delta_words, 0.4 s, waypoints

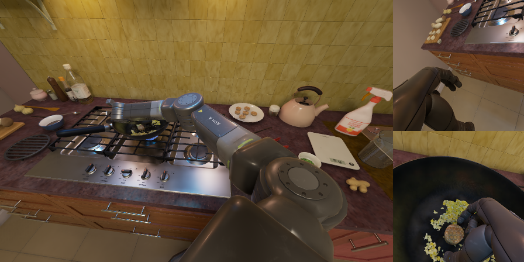R -301 503 592, -25 95 17, 56 0 83, 38, tips 15 8 124, 15 80 125, 7 44 74, -10 41 66, -21 39 59. L -484 346 -21, 0 100 0, 72 0 -70, 68, tips 15 -5 125, 24 -88 125, 7 -89 126, -10 -41 66, -22 -39 59. Base. Head -46 42. Camera 569, 0 67 74, 100 0 0

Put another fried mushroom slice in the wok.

R right 35 up 80 away 6 tipaway 0 close 4t500505500i500500500m500500500r500500501l500501499 L right 0 tipaway 0 open 1t500500500i500500500m500499500r500499500l500500499 B500500500
